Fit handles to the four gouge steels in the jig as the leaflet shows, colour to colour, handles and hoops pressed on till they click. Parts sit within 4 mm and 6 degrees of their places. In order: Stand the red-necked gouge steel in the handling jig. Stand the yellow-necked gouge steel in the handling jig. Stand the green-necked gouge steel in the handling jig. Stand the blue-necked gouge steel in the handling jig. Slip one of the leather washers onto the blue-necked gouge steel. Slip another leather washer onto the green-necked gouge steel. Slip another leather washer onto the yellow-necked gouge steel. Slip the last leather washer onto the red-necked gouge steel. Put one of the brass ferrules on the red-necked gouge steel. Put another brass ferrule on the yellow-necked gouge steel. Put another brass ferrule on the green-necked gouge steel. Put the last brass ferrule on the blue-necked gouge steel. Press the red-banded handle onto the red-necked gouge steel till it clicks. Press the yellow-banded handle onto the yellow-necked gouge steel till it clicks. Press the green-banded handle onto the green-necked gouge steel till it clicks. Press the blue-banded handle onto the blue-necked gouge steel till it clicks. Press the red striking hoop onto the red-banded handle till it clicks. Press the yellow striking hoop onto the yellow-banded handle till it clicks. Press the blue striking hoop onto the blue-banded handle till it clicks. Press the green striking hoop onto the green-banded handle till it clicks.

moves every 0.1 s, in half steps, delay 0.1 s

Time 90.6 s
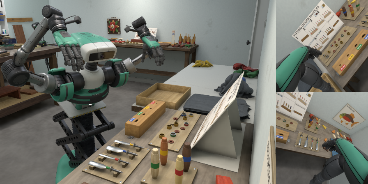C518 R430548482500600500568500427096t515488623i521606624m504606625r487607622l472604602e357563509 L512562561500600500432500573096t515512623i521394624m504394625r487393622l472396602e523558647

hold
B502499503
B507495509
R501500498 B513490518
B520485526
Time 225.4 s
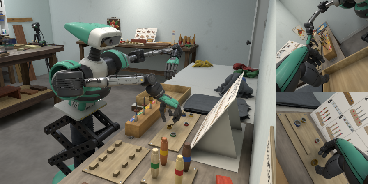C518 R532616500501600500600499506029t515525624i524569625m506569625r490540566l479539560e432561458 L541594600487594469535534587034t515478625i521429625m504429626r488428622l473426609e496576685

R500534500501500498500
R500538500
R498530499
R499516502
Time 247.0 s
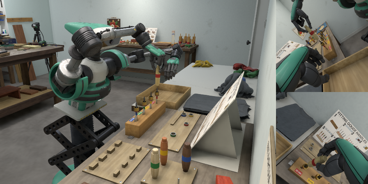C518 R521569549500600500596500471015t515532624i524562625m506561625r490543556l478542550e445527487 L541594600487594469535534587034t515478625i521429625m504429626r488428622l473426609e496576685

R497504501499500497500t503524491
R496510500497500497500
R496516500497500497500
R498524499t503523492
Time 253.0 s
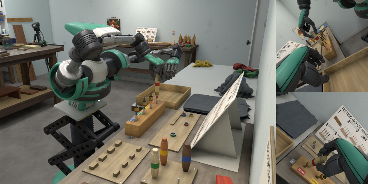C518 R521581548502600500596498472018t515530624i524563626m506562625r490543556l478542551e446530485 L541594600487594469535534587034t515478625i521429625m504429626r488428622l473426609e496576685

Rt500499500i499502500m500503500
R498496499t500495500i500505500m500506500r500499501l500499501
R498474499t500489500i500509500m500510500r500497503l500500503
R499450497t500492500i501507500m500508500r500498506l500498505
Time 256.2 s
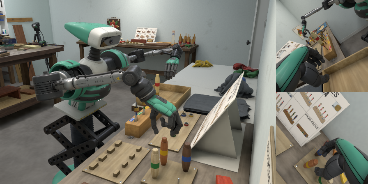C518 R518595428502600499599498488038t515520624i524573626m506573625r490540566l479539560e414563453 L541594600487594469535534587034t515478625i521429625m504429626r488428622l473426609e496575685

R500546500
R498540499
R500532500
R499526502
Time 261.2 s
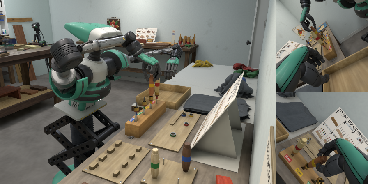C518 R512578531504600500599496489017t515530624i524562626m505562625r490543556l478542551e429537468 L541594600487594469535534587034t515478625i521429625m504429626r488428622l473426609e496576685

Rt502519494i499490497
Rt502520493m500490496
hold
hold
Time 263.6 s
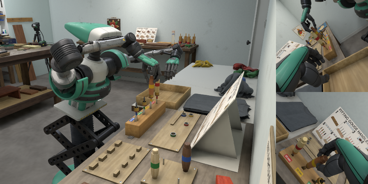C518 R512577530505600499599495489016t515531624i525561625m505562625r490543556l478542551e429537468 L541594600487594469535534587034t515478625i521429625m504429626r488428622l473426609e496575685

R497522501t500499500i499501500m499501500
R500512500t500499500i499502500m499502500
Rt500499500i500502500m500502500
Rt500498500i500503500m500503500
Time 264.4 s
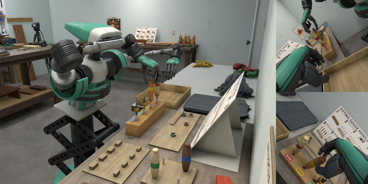C518 R511576530505600499599495489037t514521625i524573626m505573626r490542559l478540553e428536468 L541594600487594469535534587034t515478625i521429625m504429626r488428622l473426609e496575685

R499458462m501500500r500499505
R500480426r500501503l500500503
R499498397r500500502e453538462
R496508383l500500502e447544462
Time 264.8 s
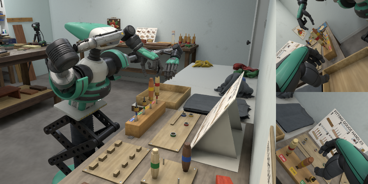C518 R511569520505600499599495489040t515519624i524575626m506574626r490541564l479539558e422540463 L541594600487594469535534587034t515478625i521429625m504429626r488428622l473426609e496576685

R495512380499500502500e448546464
R496516383r500499501e455544472
R496520383e458542477
R497522381499502502500
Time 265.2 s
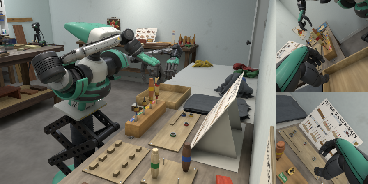C518 R511571494504600499599496489040t515519624i524575626m506574626r490540566l478539560e411550457 L541594600487594469535534587034t515478625i521429625m504429626r488428622l473426609e496575685

R497522381
R497524381499500502500
R496524383
R496526383500500500500e483520495
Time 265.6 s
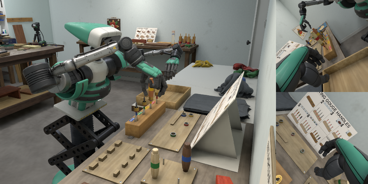C518 R510576468503600499599497488040t515519624i524575626m506574626r490540566l478539560e406558454 L541594600487594469535534587034t515478625i521429625m504429626r488428622l473426609e496575685

R498526384
R498526384
R496530383499500502500
R496530383
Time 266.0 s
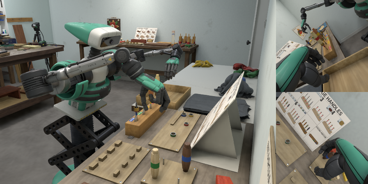C518 R510582443503600500599497488040t515519624i524575626m506574626r490540566l478539560e405561453 L541594600487594469535534587034t515478625i521429625m504429626r488428622l473426609e496576685

R497532385
R498534390e529502499
R498534403
R499528428
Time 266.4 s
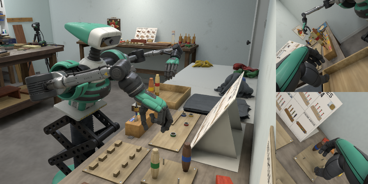C518 R509590419502600500599498488040t515519624i524575626m506574626r490540566l478539560e411563453 L541594600487594469535534587034t515478625i521429625m504429626r488428622l473426609e496576685

R498524455
R499510482
hold
hold
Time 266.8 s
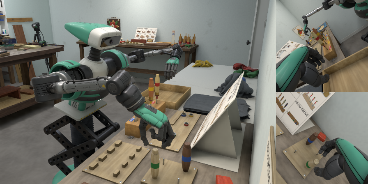C518 R509594411502600500599498488040t515519624i524575626m506574626r490540566l478539560e413564453 L541594600487594469535534587034t515478625i521429625m504429626r488428622l473426609e496576685

R500500500
R500508500
R500526500499502502500
R500540500
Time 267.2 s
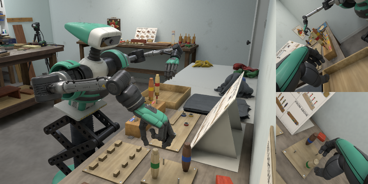C518 R509595411502600499599498488040t515519624i524575626m506574626r490540566l478539560e413564453 L541594600487594469535534587034t515478625i521429625m504429626r488428622l473426609e496576685

R500544500
R500538500
R500532500
R500520500
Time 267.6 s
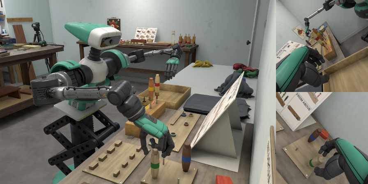C518 R509604410501600499599499487040t515519624i524575626m506574626r490540566l478539560e412567452 L541594600487594469535534587034t515478625i521429625m504429626r488428622l473426609e496576685

hold
R499500502
hold
hold
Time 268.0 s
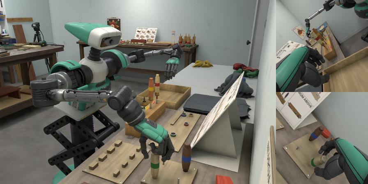C518 R509606411501600499599499487040t515519624i524575626m506574626r490540566l478539560e411568452 L541594600487594469535534587034t515478625i521429625m504429626r488428622l473426609e496576685

Rt500505500i500493500m500495500
Rt500511500i500488500m500489500
Rt500505499i499497499m500497499
Rt501517496i499492498m500492497r500501498l500500498
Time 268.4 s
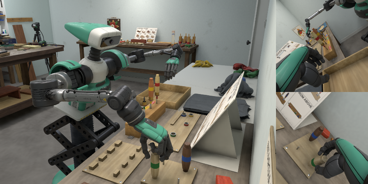C518 R509606411501600499599499487024t515527624i524566626m506566625r490540566l478539560e411568452 L541594600487594469535534587034t515478625i521429625m504429626r488428622l473426609e496576685

R498500499t500502500i500496500m500496500r500501500l501500500
Rt500497501i500501501m500501501r500500501
Rt501512497i499494498m500495498r500500499l500500499
Rt503528489i498488495m500489494r500500497l500500497
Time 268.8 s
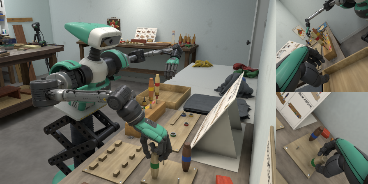C518 R509605411501600499599499487022t515529624i524565626m506565625r490540566l479539559e411568452 L541594600487594469535534587034t515478625i521429625m504429626r488428622l473426609e496576685

R500488500t504534485i498484494m499485493
R500460500t504533485i497484494m499485493r500500497l501500497
R501434507t504534484i497481493m499482492r500500497e507476503
R499426522t503533485l501501498e504470506
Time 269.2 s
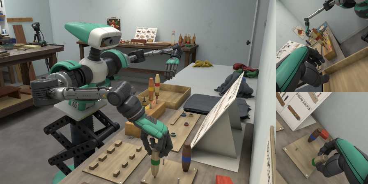C518 R509598411501600499599499487018t516532623i524565625m505565624r490540561l479539555e412566452 L541594600487594469535534587034t515478625i521429625m504429626r488428622l473426609e496576685

R497428547t503532486i498482494r500500497l500500498e489472504
R495438583t503530487i497484494m500483493l500500498
R492446608t504528488i497486495m500484493r500501497l500500498
R492452619t503525490i497487496m500486494l500501498
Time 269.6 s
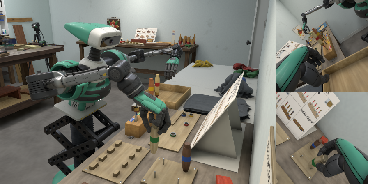C518 R508585427501600499599498487018t515532623i524564625m505565625r491540558l479540553e407562453 L541594600487594469535534587034t515478625i521429625m504429626r488428622l473426609e496576685

R493458621t503523491i498488496m500487495
R494462624t503522492r499501499l500501499
R494466624t503521492i498488496m501488495l500501499e493480506
R493468626i498489496r499501499e499476506
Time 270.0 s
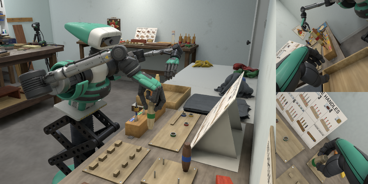C518 R507577453502600498599498487018t516532623i524564625m505565625r490542557l478541551e403559454 L541594600487594469535534587034t515478625i521429625m504429626r488428622l473426609e496576685

R493470626t502521493i498489497r500501499e508472508
R493470626502498501500
R491476625t502523491i498488496m500487495
R493476626
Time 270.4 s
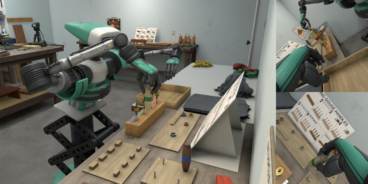C518 R505571480501600499599499488018t516531624i524564625m506565625r490542556l478542551e405553455 L541594600487594469535534587034t515478625i521429625m504429626r488428622l473426609e496575685

R493478626t502522492i498489496m499488495r500501500e531456518
R494482624
R493490611
R494500585
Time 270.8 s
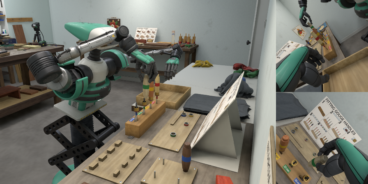C518 R504568506501600499599499488018t515531624i524564625m505565625r490543556l478542551e413544459 L541594600487594469535534587034t515478625i521429625m504429626r488428622l473426609e496576685

R497504553
R499504522t502523491m500487495
hold
R498500499
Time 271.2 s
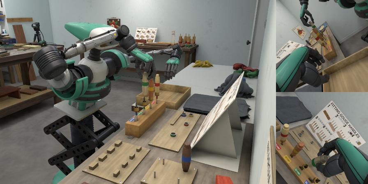C518 R503569512501600499599499488018t515531624i524564625m505565625r490543556l478542551e416542461 L541594600487594469535534587034t515478625i521429625m504429626r488428622l473426609e496576685

hold
R497502501
R495508502500500496500
R495516502498500495500
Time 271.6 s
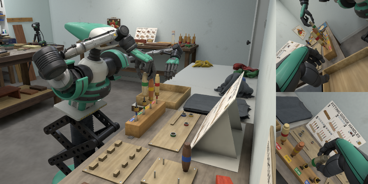C518 R503569513502600499599498488018t515531624i524564625m505565625r490543556l478542551e415543460 L541594600487594469535534587034t515478625i521429625m504429626r488428622l473426609e496575685

R497524501497500497500e502518490
R497530501
R500534500
R500532500
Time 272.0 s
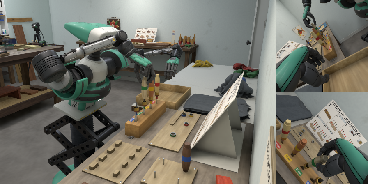C518 R503576513503600498599496488018t515531624i524564625m505565625r490543556l478542551e415546459 L541594600487594469535534587034t515478625i521429625m504429626r488428622l473426609e496575685

R500524500
R497514501
R497506501
R500500500
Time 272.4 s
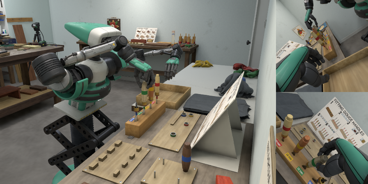C518 R502579513503600498599496488018t515531624i524564625m505565625r490543556l478542551e415548458 L541594600487594469535534587034t515478625i521429625m504429626r488428622l473426609e496575685

hold
hold
Rt503531486i497483494m500483492
R500500500t504533484i497482493m500482491
R500506500t504534484m500481491
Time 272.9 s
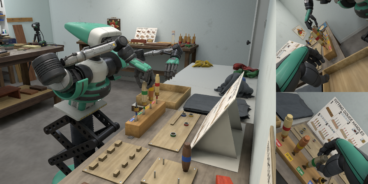C518 R503579513503600498599496488017t515532623i525563625m505565625r490543556l478542551e415548458 L541594600487594469535534587034t515478625i521429625m504429626r488428622l473426609e496575685

R498514499i496482493
R498520499
R497526501
R500530500
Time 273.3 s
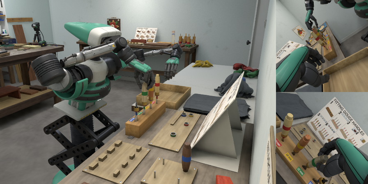C518 R502581513505600498599495488017t515532623i523564625m505565625r490543556l478542551e415549458 L541594601487594469535534587034t515478625i521429625m504429626r488428622l473426609e496575685

Rm500482492
R501522498
R501508498
R501494498
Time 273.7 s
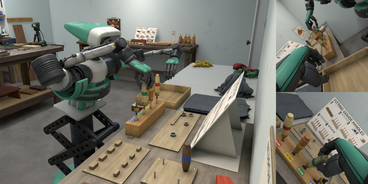C518 R502581513504600498599495488017t515532623i523563625m505565625r490543556l478542551e415549458 L541594600487594469535534587034t515478625i521429625m504429626r488428622l473426609e496575685

R500482500
R500476500
R497482501e496488505
hold
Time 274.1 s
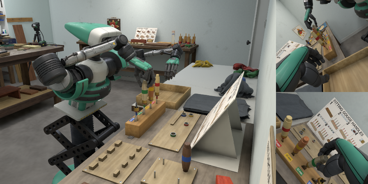C518 R502577513503600498599496488018t515532623i523563625m506565625r490543556l478542551e415547458 L541594600487594469535534587034t515478625i521429625m504429626r488428622l473426609e496575685

hold
hold
R500512500t502520493i499490497m500490496
R498522499t500502500i500499500m500499500
